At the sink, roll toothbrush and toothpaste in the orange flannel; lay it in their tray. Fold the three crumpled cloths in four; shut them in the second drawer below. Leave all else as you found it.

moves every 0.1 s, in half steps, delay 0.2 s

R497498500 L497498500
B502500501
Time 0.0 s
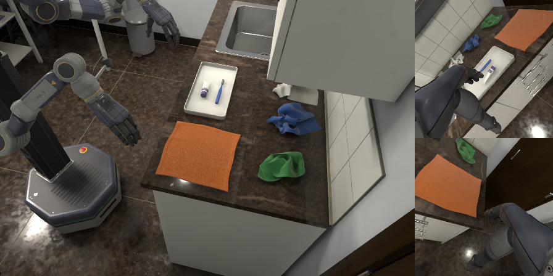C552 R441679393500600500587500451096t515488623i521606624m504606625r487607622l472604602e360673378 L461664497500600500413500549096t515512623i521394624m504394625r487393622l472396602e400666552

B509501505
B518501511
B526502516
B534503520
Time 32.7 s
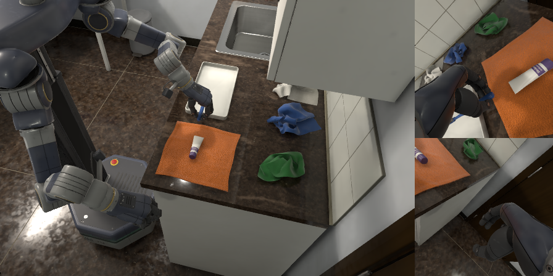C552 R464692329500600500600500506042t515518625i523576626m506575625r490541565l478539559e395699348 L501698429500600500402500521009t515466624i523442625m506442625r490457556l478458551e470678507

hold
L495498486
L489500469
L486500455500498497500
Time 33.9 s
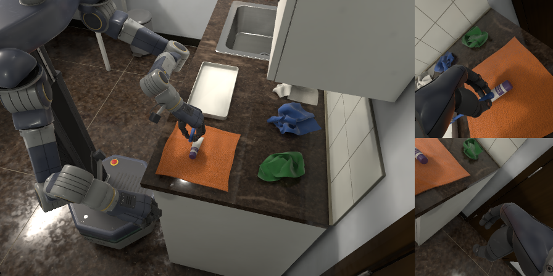C552 R464692329500600500600500506042t515518625i523576626m506575625r490541565l478539559e395699348 L494699403500600501402500519009t515466624i523442625m506442625r490457556l478458551e474673484

L486502463
L490504470
L492506476
L493508480
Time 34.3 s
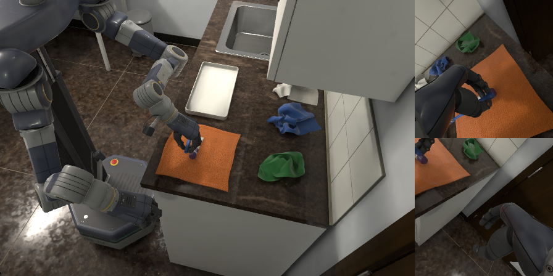C552 R464692329500600500600500506042t515518625i523576626m506575625r490541565l478539559e395699348 L492700394500600501402500519009t515466624i523442625m506442625r490457556l478458551e474671474

L494510482
L493510485
L495512486
L496512491
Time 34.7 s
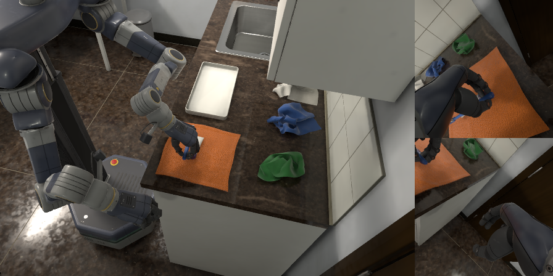C552 R464692329500600500600500506042t515518625i523576626m506575625r490541565l478539559e395699348 L490702388501600501402500519009t515466624i523442625m506442625r490457556l478458551e472671469

L496512495
L497510500
L497510502
L498512504
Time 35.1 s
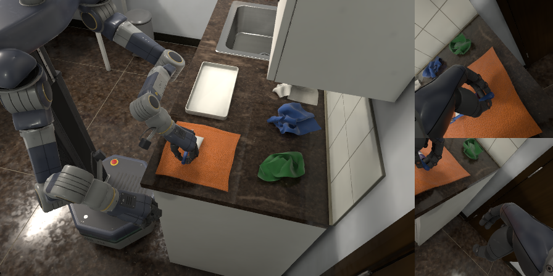C552 R464692329500600500600500506042t515518625i523576626m506575625r490541565l478539559e395699348 L490705386501600501402500519009t515466624i523442625m506442625r490457556l478458551e471672467

L500512503
L500510503
L498510501
L498508501
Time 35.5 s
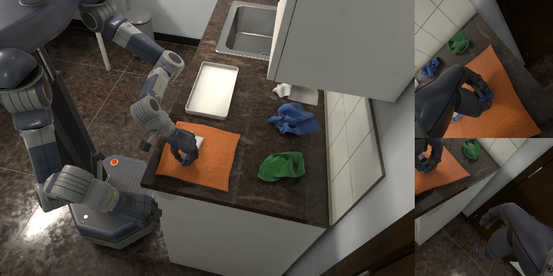C552 R464692329500600500600500506042t515518625i523576626m506575625r490541565l478539559e395699348 L490708386501600500402500519009t515466624i523442625m506442625r490457556l478458551e470673468

L497504502e503496500
L498502504
hold
hold
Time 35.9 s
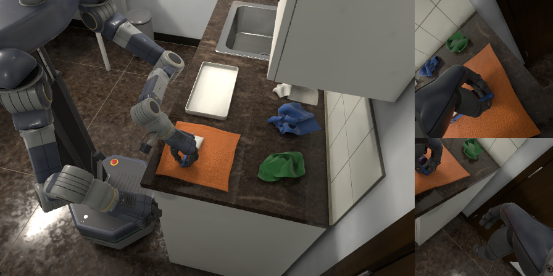C552 R464692329500600500600500506042t515518625i523576626m506575625r490541565l478539559e395699348 L489710386501600501402500519009t515466624i523442625m506442625r490457556l478458551e470674468

L498498501
Lt502484495m500507497
Lt501486496i499507498m500506498
Lt501490497i499505498m500505498
Lt500497499i500502499m500502499
Lt500501500i500499500m500500499
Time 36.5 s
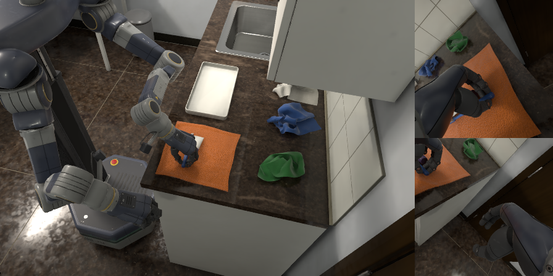C552 R464692329500600500600500506042t515518625i523576626m506575625r490541565l478539559e395699348 L490710386501600500402500519009t515466625i523442625m506442626r490457556l478458551e470674468

Lt500502500i500498500m500498500
Li500498500
hold
Lt500503500i500497500m500497500
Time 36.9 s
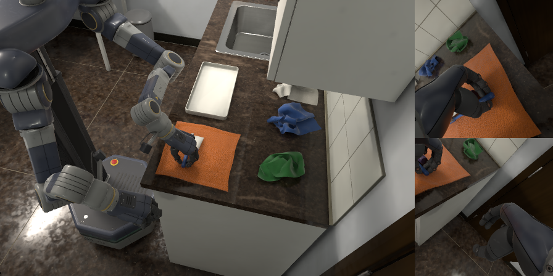C552 R464692329500600500600500506042t515518625i523576626m506575625r490541565l478539559e395699348 L490710386501600500402500519013t515469625i523441625m506441625r490457556l478458551e471674468

Lt500502500m500496500r500500501
Lr500501502l500500503
Li500498501r500502506l501502505
Lt500502500i500496501m500497500r500501504l500501503
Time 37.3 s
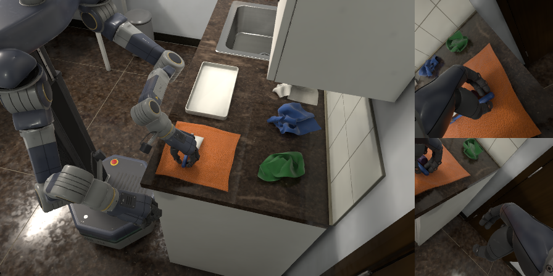C552 R464692329500600500600500506042t515518625i523576626m506575625r490541565l478539559e395699348 L490710386501600500402500519018t515471625i523438625m506437626r490457556l478458551e471674468

Li500497500m500497500r500503504l501503504
Lr500502503l501501504
Lr500501503l501501503
Lt500503500i500497500m500497500r500500502
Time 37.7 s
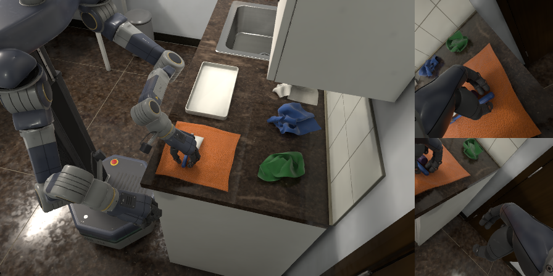C552 R464692329500600500600500506042t515518625i523576626m506575625r490541565l478539559e395699348 L490710386501600500402500519023t515472625i523434626m506434626r490460562l478461557e471674468

Lr500500502l500500501
Lr500499502
hold
hold
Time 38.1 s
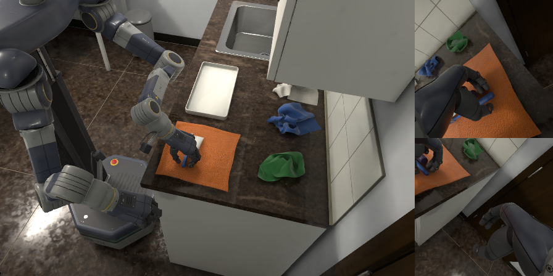C552 R464692329500600500600500506042t515518625i523576626m506575625r490541565l478539559e395699348 L490710386501600501402500519028t514475625i523432625m506432626r490461565l479461559e471674468

hold
L498490501
R498498504 L497480502
L497474502
R498496507 L498472504
